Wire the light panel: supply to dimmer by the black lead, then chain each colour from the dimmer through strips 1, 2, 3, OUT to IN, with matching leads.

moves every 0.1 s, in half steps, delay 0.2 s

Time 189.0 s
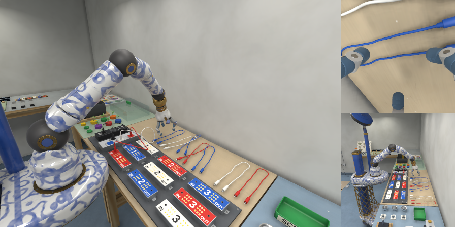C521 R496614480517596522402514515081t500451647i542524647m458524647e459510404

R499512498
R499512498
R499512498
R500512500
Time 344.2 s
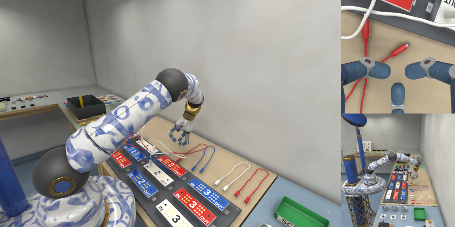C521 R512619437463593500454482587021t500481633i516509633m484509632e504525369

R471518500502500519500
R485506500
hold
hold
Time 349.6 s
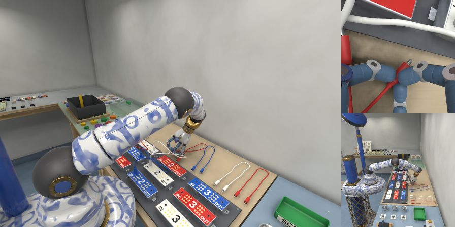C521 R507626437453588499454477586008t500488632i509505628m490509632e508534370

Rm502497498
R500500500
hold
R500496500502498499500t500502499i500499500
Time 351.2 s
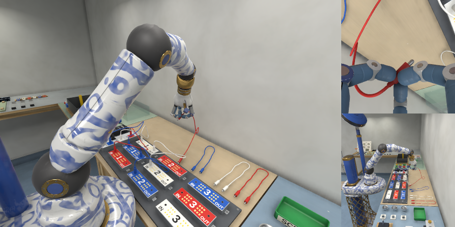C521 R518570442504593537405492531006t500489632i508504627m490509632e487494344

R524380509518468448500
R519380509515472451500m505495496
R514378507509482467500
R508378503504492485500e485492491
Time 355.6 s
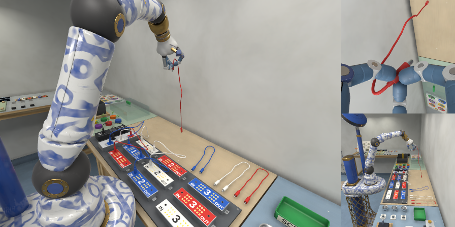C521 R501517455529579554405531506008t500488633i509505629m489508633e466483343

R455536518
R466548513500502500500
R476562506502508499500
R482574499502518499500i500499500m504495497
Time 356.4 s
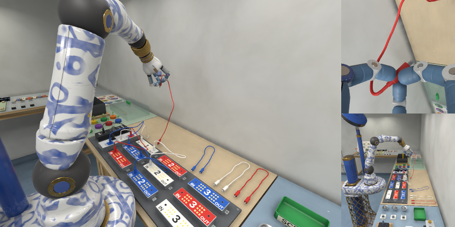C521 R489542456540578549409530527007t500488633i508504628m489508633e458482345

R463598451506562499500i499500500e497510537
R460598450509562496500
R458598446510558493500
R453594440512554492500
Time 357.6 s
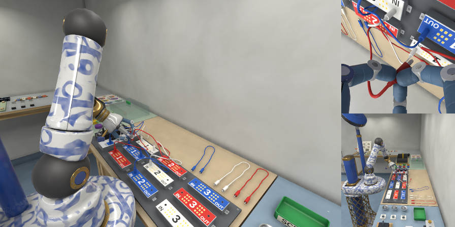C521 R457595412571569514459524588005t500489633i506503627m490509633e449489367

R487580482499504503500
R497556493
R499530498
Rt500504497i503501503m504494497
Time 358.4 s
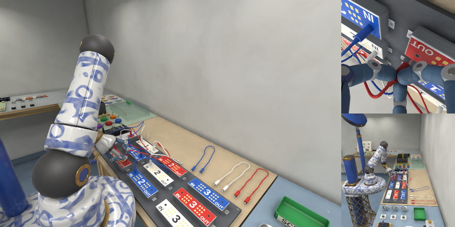C521 R453613407571570511462524589007t500488633i508504629m490509634e447499382

R496506500498520501500
R494508501498524501500
R499508503
R503508503
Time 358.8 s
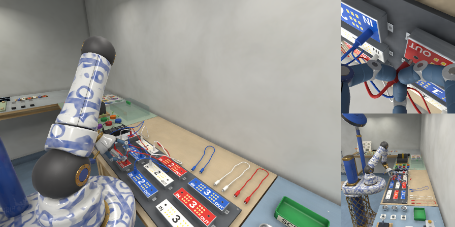C521 R453614407571570503472525593007t500488633i508504629m490509634e447501384

R506506504i499499500m503495497
R506506504
R504506505501500502500
R503506503502500504500
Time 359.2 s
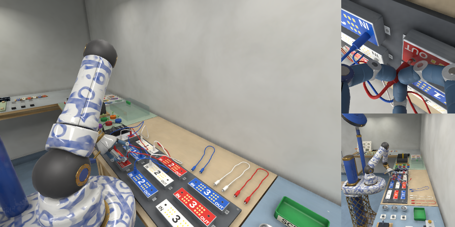C521 R453615408571570502473525593007t500488633i508504629m490509634e448503386

R501506502501500506500
R497506499500500511500e520494491
R497504499501500517500i500500499m504495496
R499504498503500516500t500506496i499500499m505495495
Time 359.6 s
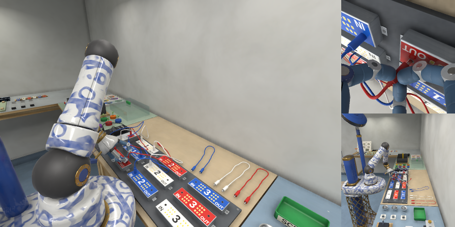C521 R453617408567574502472523593007t500488633i507503628m489508633e450502385

Ri500501500m506495495
R498502501
hold
Ri500500501
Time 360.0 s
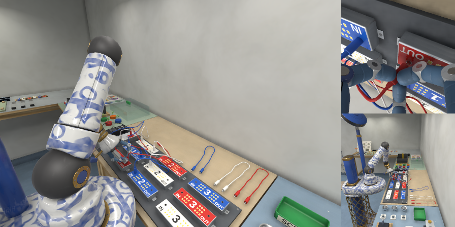C521 R453617408563578503471520593007t500488633i507504628m489508633e453500382

hold
hold
R494502501499500503500t500507495i498499499m509494494
R489502500t500508495
R487502501500500504500
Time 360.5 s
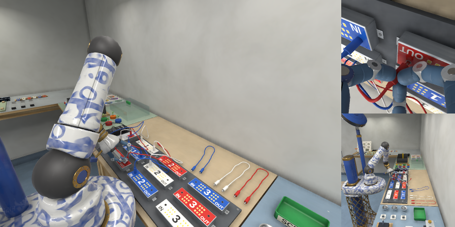C521 R453617408563578503471520593007t500488633i507504628m489508633e453500382

R487504501501500506500
R494504501
R498504501
R500506500i498499499m508491493
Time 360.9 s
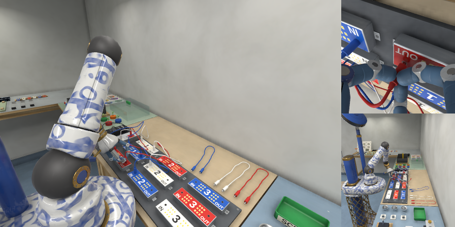C521 R451617408560580503470519594006t500489633i506504628m490510633e453500382

hold
R502506499
hold
Rt500508495i499500501m508490493
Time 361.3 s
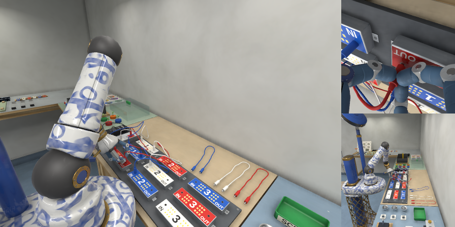C521 R451617408560580503470519594006t500489633i506504628m490510633e453500382

hold
hold
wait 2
R500502500t500504497m504495497
R500498500500500504500t500500499i499500500m501500500
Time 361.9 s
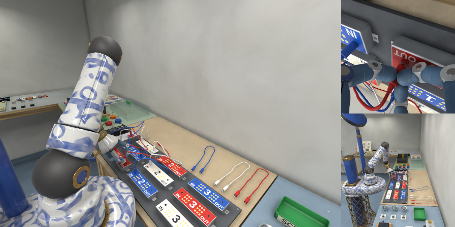C521 R451618408560580503470519594006t500489633i506504628m490510633e453500382

R501488502492508526500t500499500i501500500m499500500
R503478503485514549500t500498500i502501500m498501500
R508476503491510563500t500497500i503502500m497501500
R509480500504504566500t500497500i503502500m497501500
R509486500512502560500t500494500i506504502m495501500e581482413
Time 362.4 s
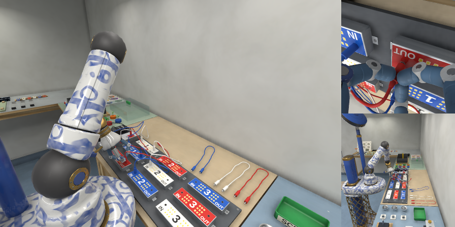C521 R451615408540591494471519594009t500487633i507504628m489511633e464495371

R510492502512500552500t500503500i502500504m501494499
R507496501508500532500t500506500i500499504m503494500
Rt500506500
Rt500505500i496498501m504497500
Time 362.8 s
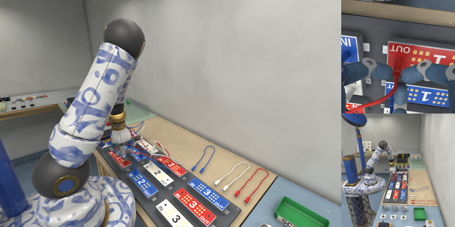C521 R452613408502600500468501595014t500485633i512507631m487509633e478493357

Rt500505500i495498500m505497500
Rt500505500i495497500m505497500
Rt500501500i495497500m505497500
Rt500503498i497498497m504497497
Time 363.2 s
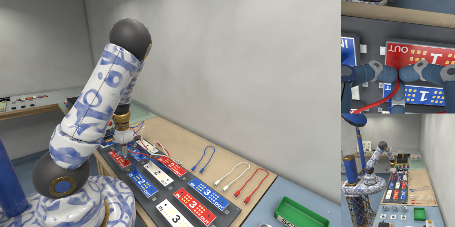C521 R452613408500600500468500595002t500492633i508505633m491505634e478493357

R500502500t500505497i494496495m507496495
R500508500
R498512501
R498520501t500506497i493496495m507496495
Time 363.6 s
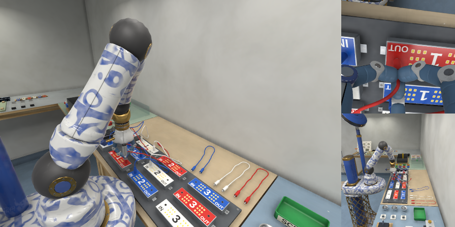C521 R452613408500600501468500595001t500492633i507504634m492505634e478493357

R500524500m508495494
R499526498t500507496i492495494
R500528500i491495494m510494494
R501528502
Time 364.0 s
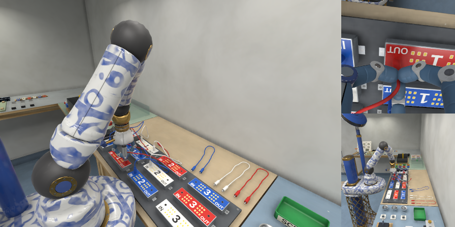C521 R452615408500600501468499595002t500492633i507504632m491505633e479494359

R499530503t500509496i490494493m512493493
hold
Rt500510496i488493493m513492493
hold
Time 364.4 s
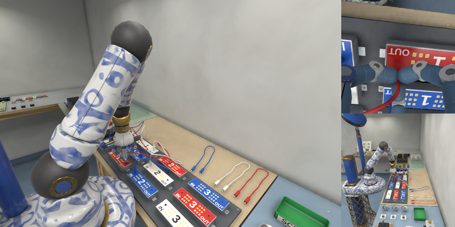C521 R452616408501600501468499595003t500491631i507504631m491506631e478494359

Rt500511496i487492493m514491493
Ri487492492m514491492
R499522503t500506498i492495495m509494495
R501516502t500496501i502501500m499500500
R501514502t500490502i509505502m493504502
R501510502t500488502i511507502m491505502
R501504502t500488504i512508504m490506504
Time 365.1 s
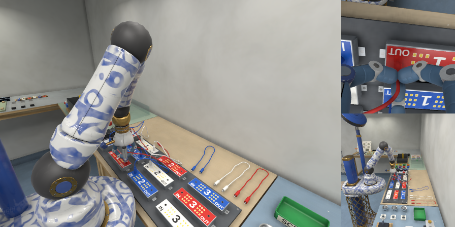C521 R452616408500600501468499595004t500490630i508504630m491505630e479494359

R500500500t500490504i505504501
R499494498t500498501i501501500m498501501
R499490498t500503500i498498500m502499500
R495478502t500506498i497498498m503498498
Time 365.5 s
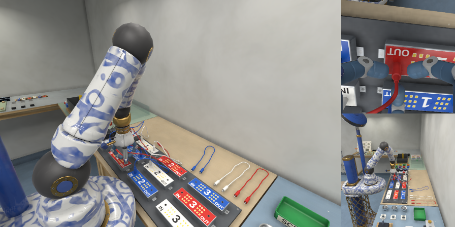C521 R452617408500600500468500595028t500477633i518511633m481511633e479494359

R488466503t500503500i499499500m502499500
R482456504t500502499i498499499m503499499
R476450504t500503498i495497497m505497497
R472444506t500499500i500500501m500500501
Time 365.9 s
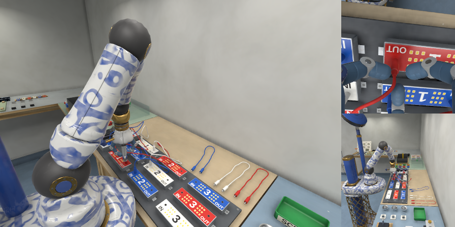C521 R450611408500600501468500595021t500482632i516509632m484509632e476491356

R470438507m498501501e486484473
R480446505t500498502e491488475
R490462502e494490481
R498480501e496494491
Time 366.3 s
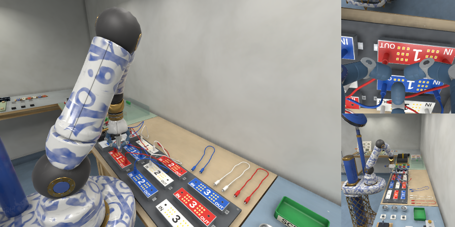C521 R445599410501600501468499595020t500481632i516509632m485509632e473488350

Re501500497
hold
hold
R516498515499498498500t500498500i502501500m498501500
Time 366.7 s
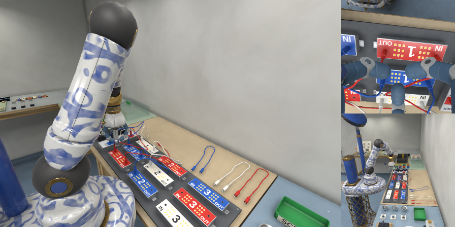C521 R444596410500600501468500595022t500481633i516509633m484509632e472487349

R534496533498496496500t500492500i507504500m493504500
R553494550499496494500t500487501i512507500m489507501
R566492564500494489500t500486505i515509507m486508507
R575490574501494487500t500484512i516509513m484509513
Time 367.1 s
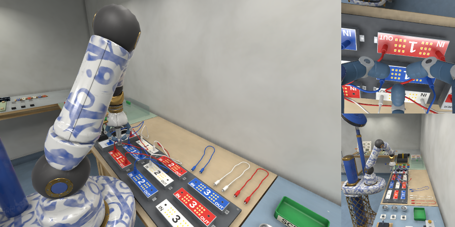C521 R450595416503600500466501594035t500474633i522513633m478513633e475489352

R583490581501494487500t500483512i515509512m484509512
R585490582501492487500e528540549
R586492584500492485500i505503502e526546554
R586504584500492485500
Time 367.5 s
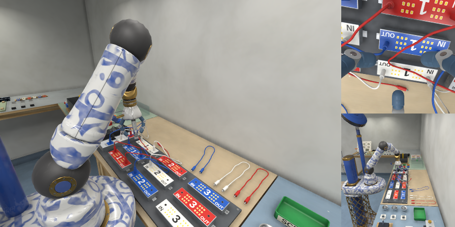C521 R465593430510600499463504593074t500455645i539523645m461523645e481496361

R583522581500492485500
R577546573500494485500t500499500
R571564565500494485500
R555574550501494487500
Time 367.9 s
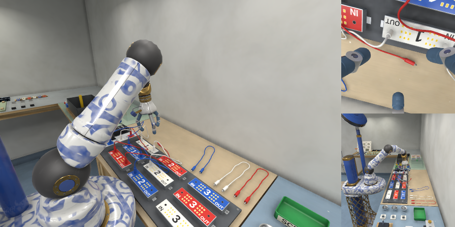C521 R483595446519598498458510590081t500452647i542524646m458524647e485508374

R537574534500496491500e512554541
R519562518502498495500e512540526
R505546506
R500526500
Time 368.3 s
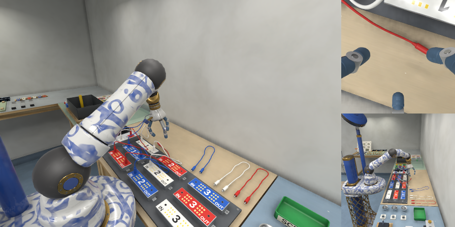C521 R493610455526596497457514589081t500452647i542524646m458524647e487519383

hold
hold
hold
hold
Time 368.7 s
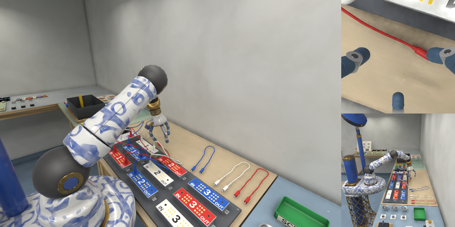C521 R493615456527596498456514589081t500452647i542524646m458524647e487520383

R500500500
R500504500
R500508500
R500512500
R500512500
R500512500
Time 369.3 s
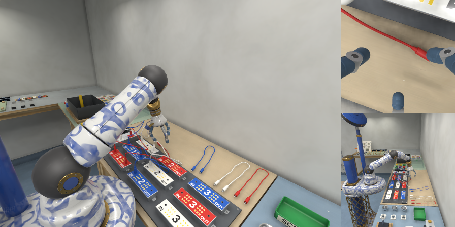C521 R494616456527596498456514589081t500452647i542524646m458524647e487521384

R500512500
R500512500
R502510499
R502510499
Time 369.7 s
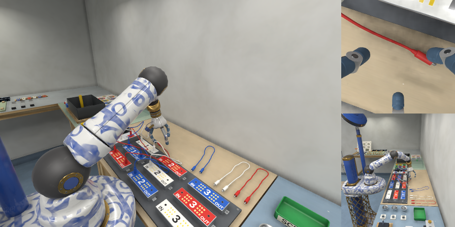C521 R494618456527596499456514589081t500452647i542524646m458524647e488522385

R500512500
R500512500
R500512500
R500510500
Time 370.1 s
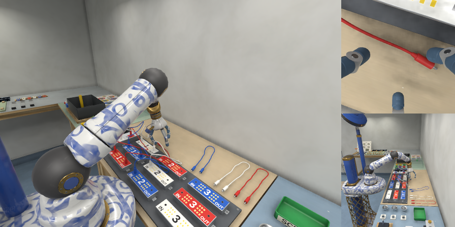C521 R494621456527596498456514589081t500452647i542524646m458524647e488523385

R503506503
R509502505
R511500504
R511498504
